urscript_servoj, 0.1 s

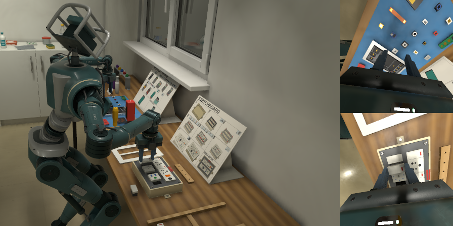R joints 118 102 -123 136 -92 85 -54, 269 -349 85, 0 13 -99, 100 -1 0, 44. L joints 114 102 -111 120 -93 95 -47, 299 457 117, 0 0 -100, 91 41 0, 48. Torso joints 271. Base. Camera -203 -1465 814, 42 82 -38, 90 -42 9
servoj([2.0511, 1.7754, -2.1464, 2.3711, -1.6019, 1.4871, -0.9426]) # right
rq_move(153) # right
servoj([1.9978, 1.7824, -1.9390, 2.1001, -1.6164, 1.6580, -0.8145]) # left
rq_move(144) # left
set_torso([0.271])
set_base([0.000, 0.000, 0.0000])

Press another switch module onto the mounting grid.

servoj([2.0208, 1.7720, -2.1731, 2.3665, -1.6368, 1.4416, -0.9462]) # right
rq_move(179) # right
servoj([1.9976, 1.7813, -1.9390, 2.0999, -1.6162, 1.6582, -0.8136]) # left
